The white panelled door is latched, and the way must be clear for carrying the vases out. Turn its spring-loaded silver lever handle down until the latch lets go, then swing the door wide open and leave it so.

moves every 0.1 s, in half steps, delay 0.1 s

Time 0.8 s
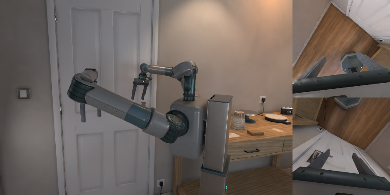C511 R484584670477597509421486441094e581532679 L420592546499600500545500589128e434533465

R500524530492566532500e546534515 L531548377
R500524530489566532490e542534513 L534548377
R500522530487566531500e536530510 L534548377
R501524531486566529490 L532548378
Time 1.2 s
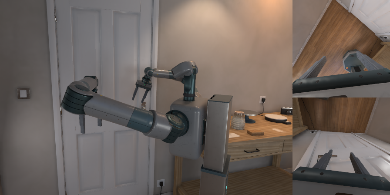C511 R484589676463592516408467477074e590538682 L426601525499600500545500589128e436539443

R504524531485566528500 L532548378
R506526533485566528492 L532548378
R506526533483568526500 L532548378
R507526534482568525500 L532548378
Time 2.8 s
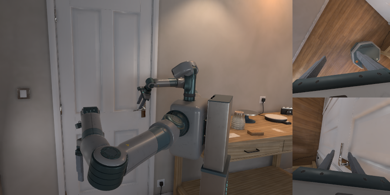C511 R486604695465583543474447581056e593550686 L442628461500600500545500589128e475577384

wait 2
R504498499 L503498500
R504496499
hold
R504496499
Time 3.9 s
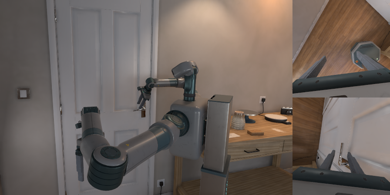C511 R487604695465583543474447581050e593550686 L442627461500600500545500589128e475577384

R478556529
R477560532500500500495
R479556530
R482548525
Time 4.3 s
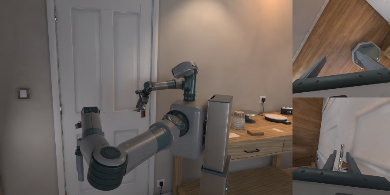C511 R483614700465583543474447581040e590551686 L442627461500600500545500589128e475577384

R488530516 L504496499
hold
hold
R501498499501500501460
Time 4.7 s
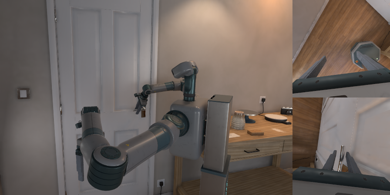C511 R480619703465583543474447581040e588554687 L442627461500600500545500589128e475577384

hold
hold
hold
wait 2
R507510499503500486500
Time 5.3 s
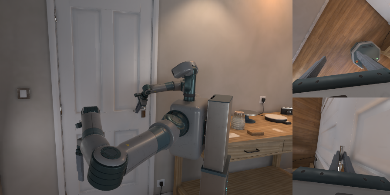C511 R480619703465583544474447581016e588554687 L442627461500600500545500589128e475577384

R510518499508500473500
R514526501512500462500
R515526502512500459500e424492494
R518526502512500459500e424502494
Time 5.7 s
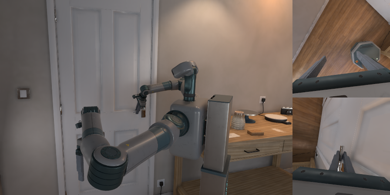C511 R481621703475585547468447578016e581551686 L442627461500600500545500589128e475577384

R520526504512500459500
R522524504512500459500
R522524504513500458500
R524522505513500458500
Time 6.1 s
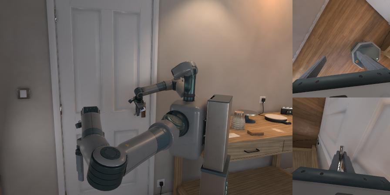C511 R483626704496584553455451575016e568551685 L442627461500600500545500589128e475577384

R525518504512500462500
R522512491508502473500
R520506474505504487500
R516500453501508499500
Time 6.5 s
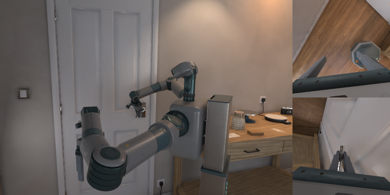C511 R487630704514579559445457572016e557550682 L442627461500600500545500589128e475577384

R515496437498510507500
R510490428495512518500
R502484425492512529500
R497478426490512536500
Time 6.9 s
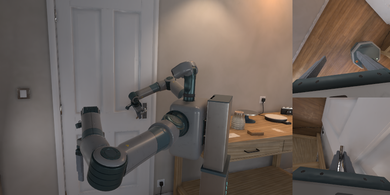C511 R489629695516580558451455575016e555549681 L442627461500600500545500589128e475577384

R496476425490510539500e536490507
R496476425491510541500e536490507
R495474423491510541500
R495474423493510542500
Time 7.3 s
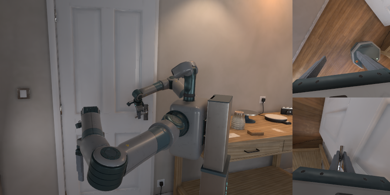C511 R487626681501584554468449580016e560547682 L442627461500600500545500589128e475577384

R495472426493510542500
R496474433493510539500
R497478443494508535500
R500486462496504522500
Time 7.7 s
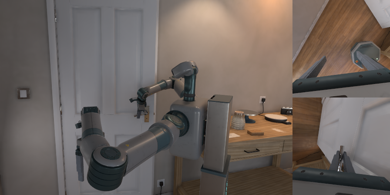C511 R486621669484584552488446583016e564547683 L442627460500600500545500589128e475577384

hold
L501498501
R503500500
hold
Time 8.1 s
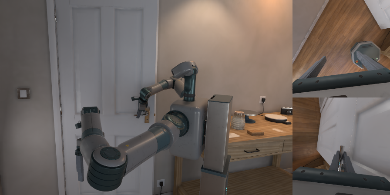C511 R485619664477583551495446584016e565547683 L442627460500600500545500589128e475577384

R503500500499498501528
hold
hold
hold
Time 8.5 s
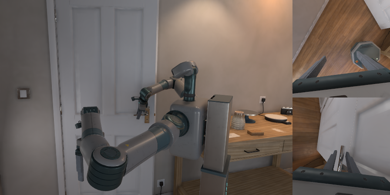C511 R485619664477583551495447584044e565547683 L442627461500600500545500589128e475577384

R503494497
R508474485498498504500e506484495
R517450471497496506500e519472494
R533422465494496508500e541466495
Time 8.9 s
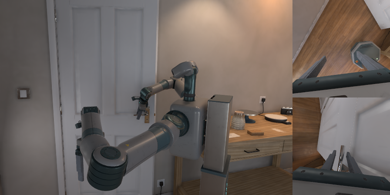C511 R486618663476583550494447585044e566546683 L442627461500600500545500589128e475577384

R551406467494494508494e565468497
R570398482494494508500e593478501
R586400497494494508489e615494503
R597404511495496507500e626508504
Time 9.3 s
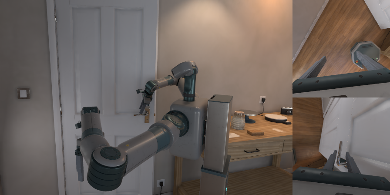C511 R493603658470583547494449586038e576541683 L442627460500600500545500589128e475577384

R602406520495496507492
R602408528495496507500
R601408533495496507492
R596408539494496508500
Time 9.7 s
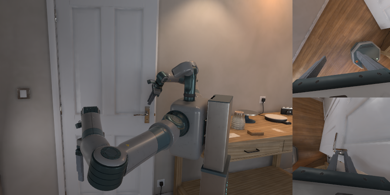C511 R510586660464583543494452587023e599544683 L442627461500600500545500589128e475577384

R590406548493494510494
R578408564491492514500
R563410581491490517500
R538420598489488521500
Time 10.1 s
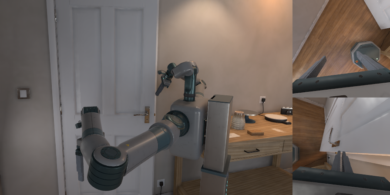C511 R525570668457582538493455589008e617555682 L442627461500600500545500589128e475577384

R511432609488486525492
R482444614486484529500
R459452609487482533500
R436460584487482536500
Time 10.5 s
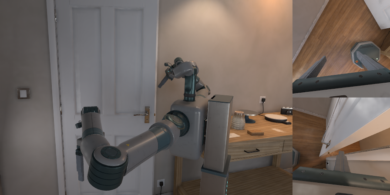C511 R528557686443578527491462592000e625566681 L442627461500600500545500589128e475577384

R420468552487482539500
R414478516487484536500
R417486489489484532500
R435490467490488525500
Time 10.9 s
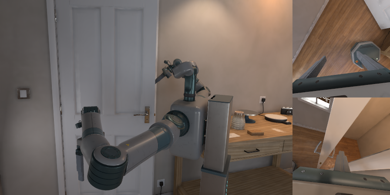C511 R516552697425565512488468594000e625568682 L442627461500600500545500589128e475577384

R454494453492490518500
R477496442493492510500
R493498436494494503500
R500498424494494497500
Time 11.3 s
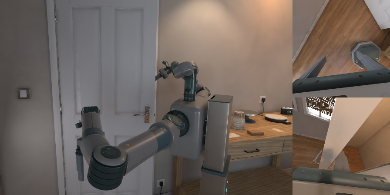C511 R507551691418557504485472595000e625569682 L442627461500600500546500589128e475577384

R505498417493492493500
R507498407489490491500e492478500
R507498396486486488500e490472501
R507498377484484488500e484464501
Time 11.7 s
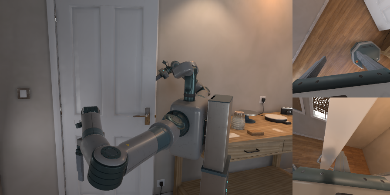C511 R507551677419559497480477595000e624568682 L442627461500600500545500589128e475577384

R503498361482482486500
R498498353482482486500
R494498348482482486500
R488498351482482489500
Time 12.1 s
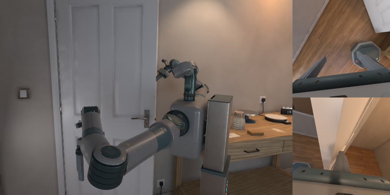C511 R507551655425564483469489594000e621561682 L442627461500600500545500589128e475577384

R482498353482482489500e459440500
R478498358483482491500
R473498359485484492500
R469498357485484495500
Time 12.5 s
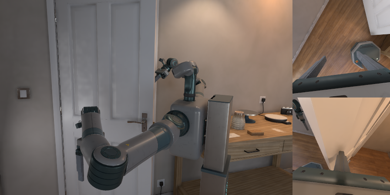C511 R504551629432567469459501591000e614551682 L442627461500600500545500589128e475577384

R464498357485484495500e431428490
R458498359485484495500e421424485
R453498364486486497500e413422479
R449498368487486498500e406424475
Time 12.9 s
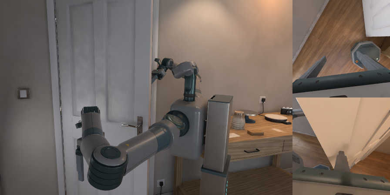C511 R498551604438566458451510587000e602538680 L442627461500600500545500589128e475577384

R445498369489488500500
R439498371489488500500
R435498373490488501500
R430498377491488502500e386434447
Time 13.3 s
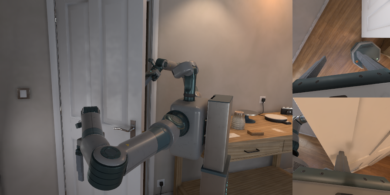C511 R488551581443564449445517582000e584524675 L442627461500600500545500589128e475577384

R427498379491490502500e387436439
R424496382491490502500e385442431
R420496386493490504500
R414498389494492505500
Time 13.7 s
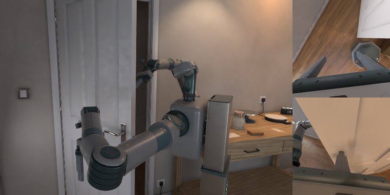C511 R475551559447562442440521577000e564513665 L442627461500600500545500589128e475577384

R411498391494492505500
R407496396495494507500
R405496400497494506500
R401496404498494507500
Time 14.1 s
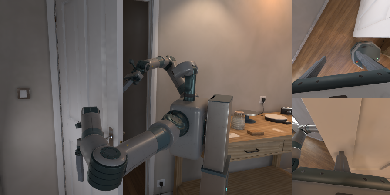C511 R459551540449559437435522573000e544507651 L442627460500600500545500589128e475577384

R398496406498494507500
R393496411498494510500
R392496415500496508500e403520410
R390496419501498510500
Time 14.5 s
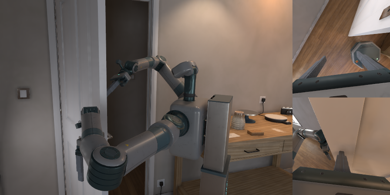C511 R442551522450557435432521570000e524508636 L442627460500600500545500589128e475577384

R390496425501498510500
R391496432502498511500
R395496439502498511500
R400496448504500510500
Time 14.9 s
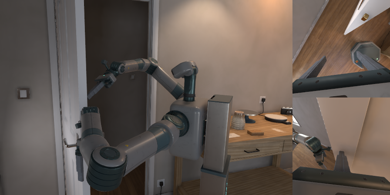C511 R422551508449556434429517569000e509513620 L442627460500600500545500589128e475577384

R406496454504500510500
R414496460504500510500
R419496465505500509500
R426496473505502509500
